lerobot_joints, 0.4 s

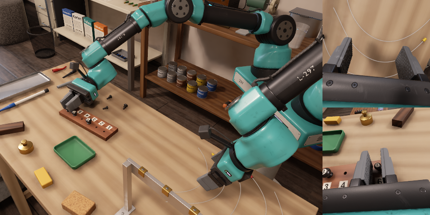R joints 2 73 49 91 31 54, 918 -71 43, 75 62 -25, 64 -77 1, 18. L joints 13 31 110 21 22 94, 571 341 77, 32 -39 -86, -77 -64 0, 77. Camera 856 698 599, -27 -75 -61, -95 30 6
{"right_j1.pos": 1.6, "right_j2.pos": 72.5, "right_j3.pos": 49.4, "right_j4.pos": 91.4, "right_j5.pos": 31.0, "right_j6.pos": 53.7, "right_grip.pos": 19, "left_j1.pos": 13.1, "left_j2.pos": 31.0, "left_j3.pos": 110.5, "left_j4.pos": 21.4, "left_j5.pos": 22.2, "left_j6.pos": 94.3, "left_grip.pos": 82}

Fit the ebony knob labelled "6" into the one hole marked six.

{"right_j1.pos": 0.1, "right_j2.pos": 70.7, "right_j3.pos": 49.8, "right_j4.pos": 82.4, "right_j5.pos": 27.7, "right_j6.pos": 63.2, "right_grip.pos": 19, "left_j1.pos": 13.1, "left_j2.pos": 31.0, "left_j3.pos": 110.5, "left_j4.pos": 21.4, "left_j5.pos": 22.2, "left_j6.pos": 94.3, "left_grip.pos": 82}
